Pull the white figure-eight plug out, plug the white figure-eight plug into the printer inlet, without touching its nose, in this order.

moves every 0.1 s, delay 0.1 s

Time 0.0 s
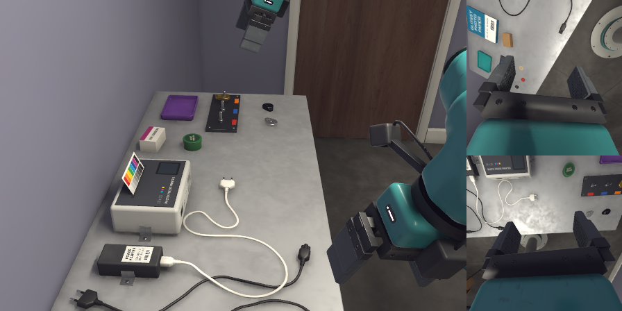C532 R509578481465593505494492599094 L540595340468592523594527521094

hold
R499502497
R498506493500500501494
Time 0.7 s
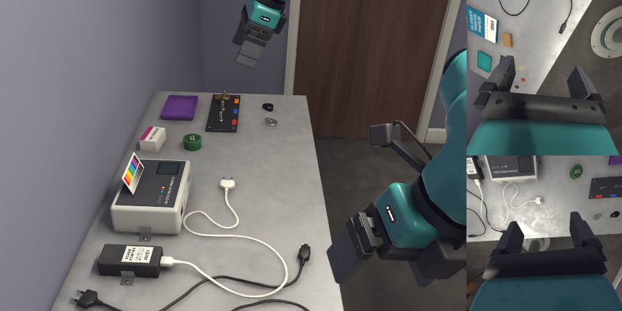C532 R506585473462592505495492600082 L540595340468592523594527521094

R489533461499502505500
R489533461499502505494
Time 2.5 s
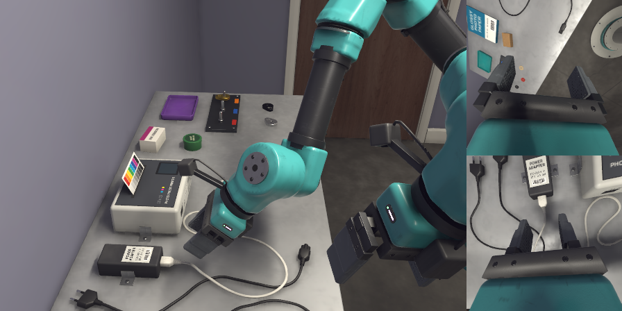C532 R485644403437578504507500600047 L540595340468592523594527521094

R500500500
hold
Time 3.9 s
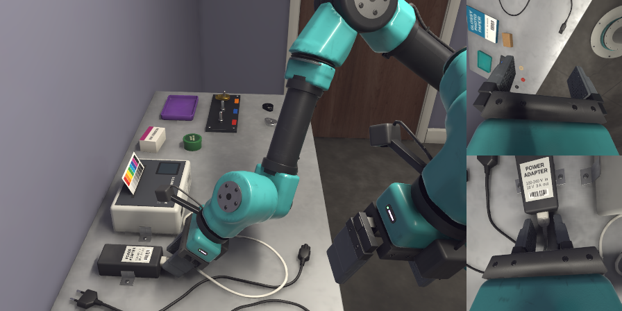C532 R475657404437577504506500600033 L540595340468592523594527521094

hold
hold
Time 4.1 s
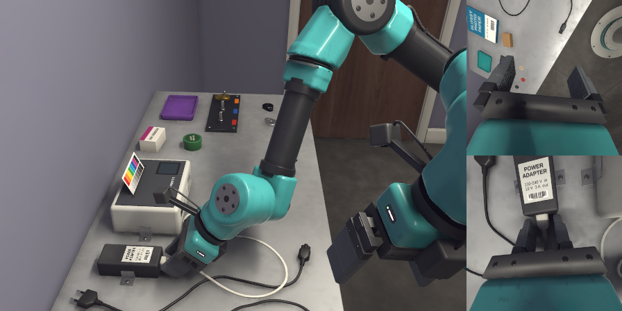C532 R474658404437577504506500600033 L540595340468592523594527521094

R500499500500500500467
hold
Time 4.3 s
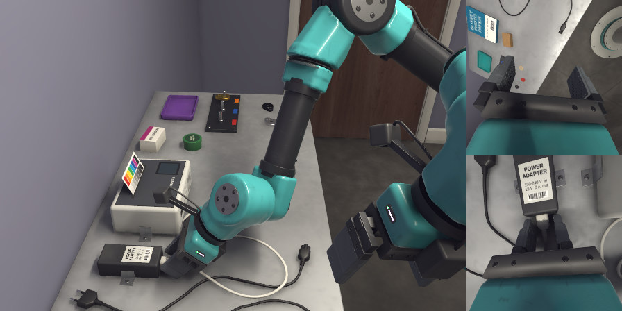C532 R474658404437577504506500600033 L540595340468592523594527521094

hold
hold
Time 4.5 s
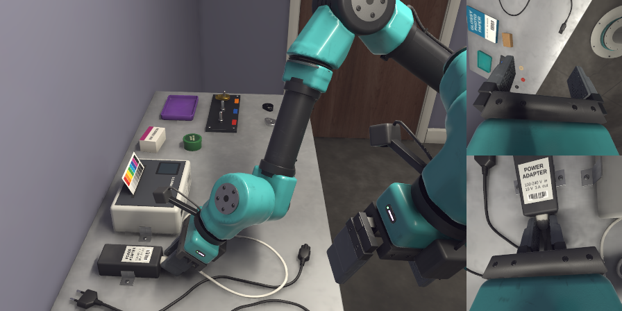C532 R474658404437577504506500600019 L540595340468592523594527521094

R500500500
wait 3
R504500500
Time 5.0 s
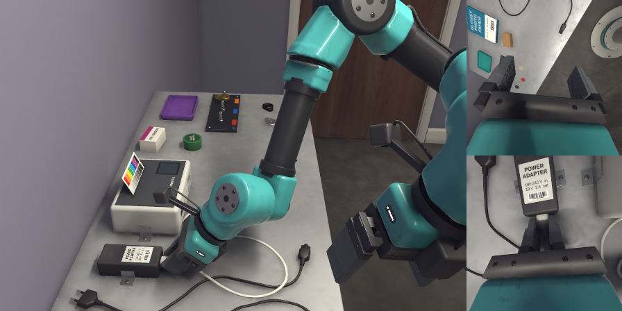C532 R474658404437577504506500600018 L540595340468592523594527521094

R508500500
R514500499
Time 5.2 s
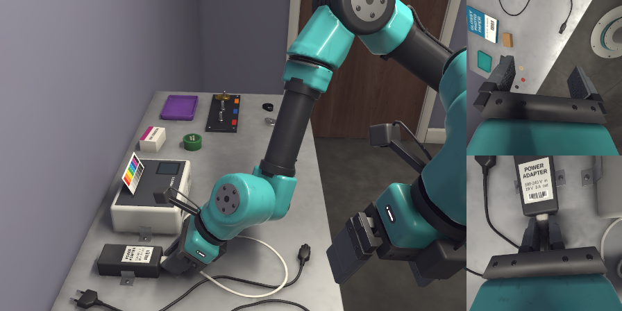C532 R474658404436577504506500600018 L540595340468592523594527521094

R518500499
R519498499
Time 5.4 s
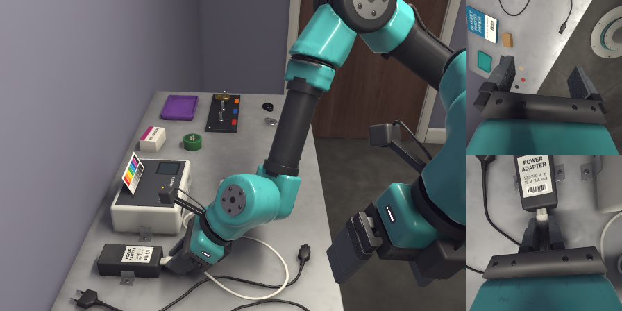C532 R477658404436577504506500600018 L540595340468592523594527521094

R517497499
R514496499
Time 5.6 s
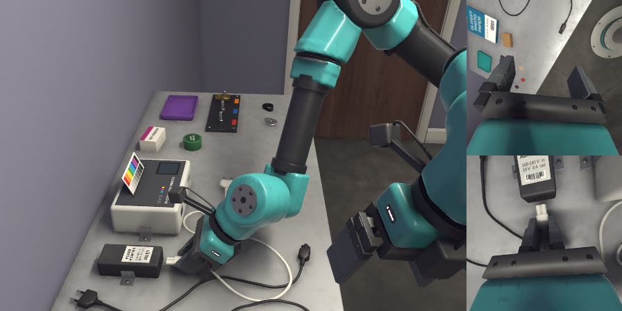C532 R481658404437577504506500600018 L540595340468592523594527521094

R511496499
R506497499
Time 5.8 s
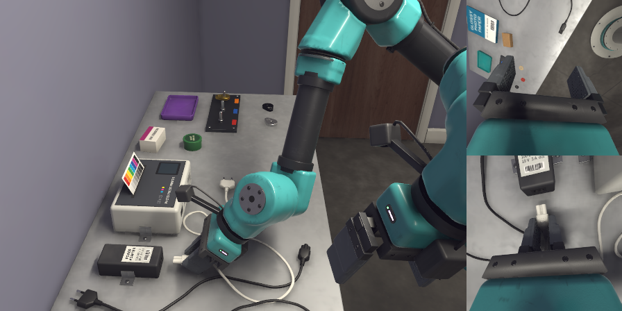C532 R484657404437577504506500600018 L540595340468592523594527521094

R502499500
hold
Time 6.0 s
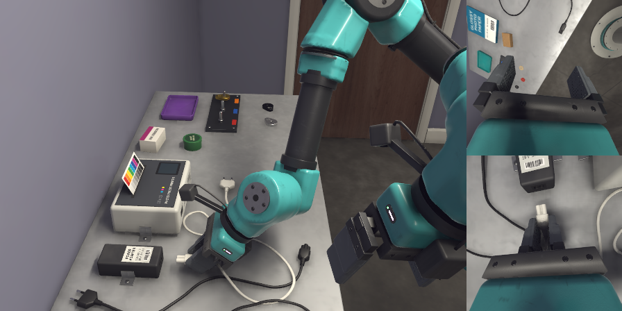C532 R485656404437577504506500600018 L540595340468592523594527521094

hold
R502499506
R504497514
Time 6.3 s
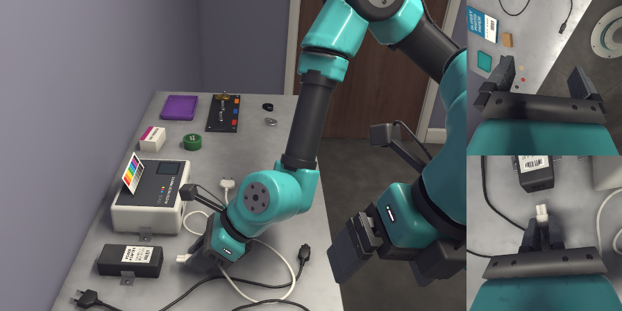C532 R485656404437577504506500600018 L540595340468592523594527521094

R507494526
R510493535
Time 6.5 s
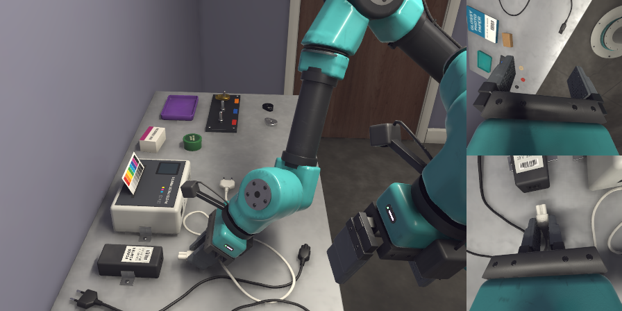C532 R486656407437577504506500600018 L540595340468592523594527521094

R510495542
R508498544
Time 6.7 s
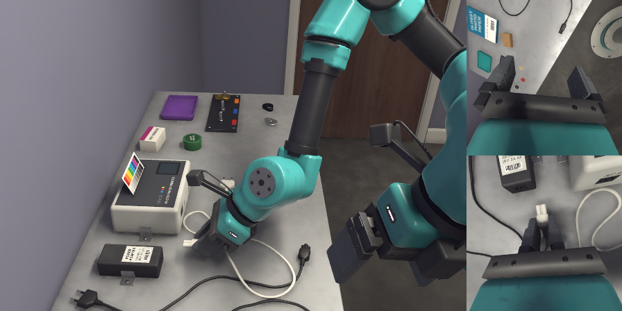C532 R487654412437577504506500600018 L540595340468592523594527521094

R504500540500501500500
R501502533
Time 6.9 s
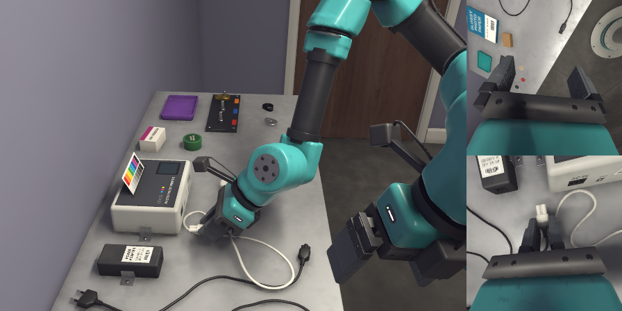C532 R490653424437577504506500600018 L540595340468592523594527521094

R497503525
R494502516
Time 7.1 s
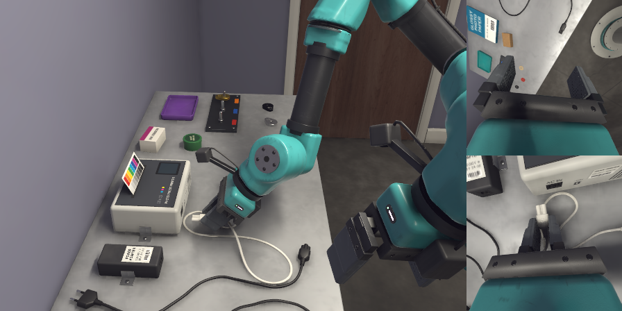C532 R490654431437577504506500600018 L540595340468592523594527521094

R495501508
hold
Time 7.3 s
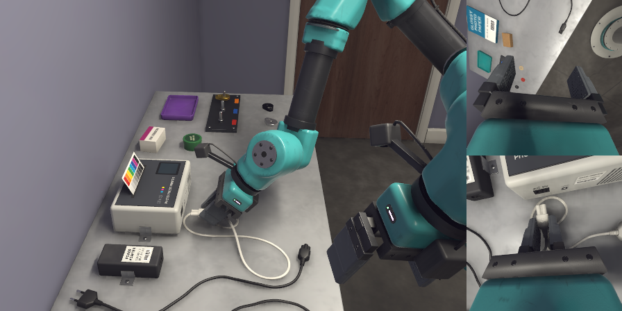C532 R489654435437577504507500600018 L540595340468592523594527521094

R500500500
hold
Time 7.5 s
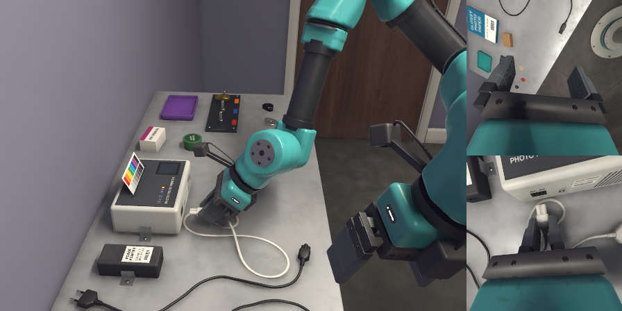C532 R489654435437577504507500600018 L540595340468592523594527521094

R499500500
R496500500
R494500500
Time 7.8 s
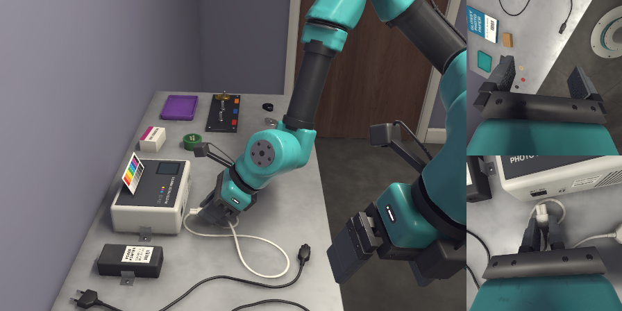C532 R489654435437577504507500600018 L540595340468592523594527521094

R493500500
R494500501
